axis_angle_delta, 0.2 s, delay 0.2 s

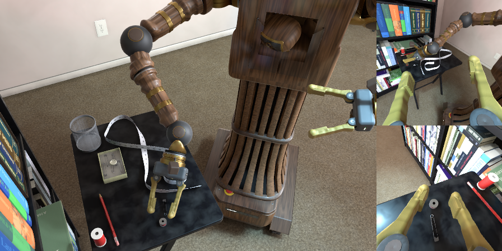R 647 -217 274, 83 3 -56, 4 -100 0, 40. L 421 93 522, 8 -97 -23, -91 -17 39, 100. Camera 1014 -31 1020, -66 -21 -72, -30 95 1

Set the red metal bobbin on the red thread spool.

right position: 0.1 0.2 -0.1; rotation: -0.08 -0.78 0.62 0.2
left position: 0.0 0.0 0.0; rotation: -0.17 -0.81 -0.57 0.1
